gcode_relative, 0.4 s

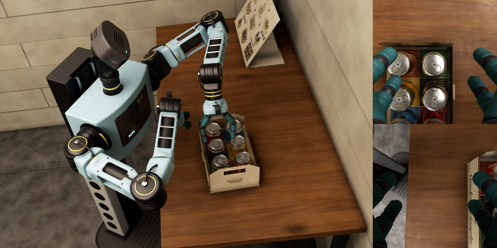R 202 107 210, -27 40 -87, 83 56 0, 82, tips 19 -49 131, 19 49 131, -19 49 131, -19 -49 131. L 401 82 261, 27 -41 -87, -83 -55 0, 81, tips 19 49 131, 19 -48 131, -19 -49 131, -19 49 131. Base. Camera 842 -792 1353, -38 58 -72, 88 46 -9

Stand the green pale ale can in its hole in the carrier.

M2
